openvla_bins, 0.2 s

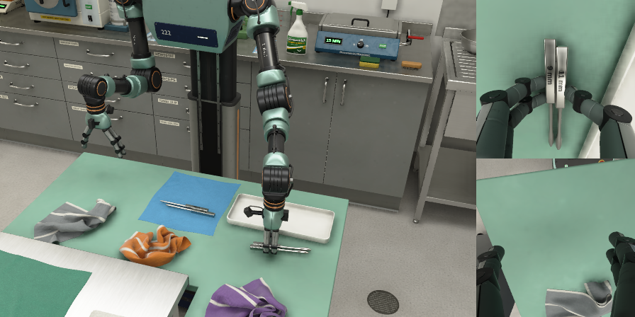R -466 -34 1734, -1 84 55, 94 20 -28, 126, tips 0 -75 146, 12 74 147, -12 74 147. L 98 253 1473, -1 84 55, 18 -54 83, 20, tips 0 19 145, 12 -19 146, -12 -18 146. Base. Camera 1884, 1 -84 -55

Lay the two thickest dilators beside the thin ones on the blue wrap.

128 128 128 128 128 128 255 128 128 128 128 128 128 128 128 128 128 124 126 128 128 128 10 128 128 128 128 128 128 128 128 128 128 128 128
